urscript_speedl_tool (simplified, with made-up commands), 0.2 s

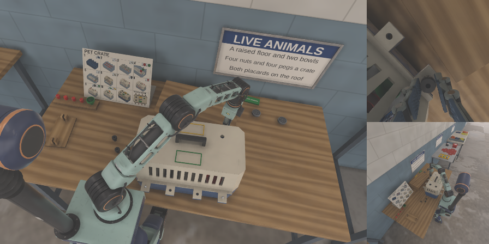R 269 1002 705, 0 100 0, 55 0 84, 28. Base. Camera 1192, 4 81 58, 100 -5 0

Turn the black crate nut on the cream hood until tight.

speedl(in_tool([0.000, 0.000, 0.000, 0.01, -0.01, 1.04]), a=5)
rq_move(223)
set_base([0.000, 0.000, 0.00])
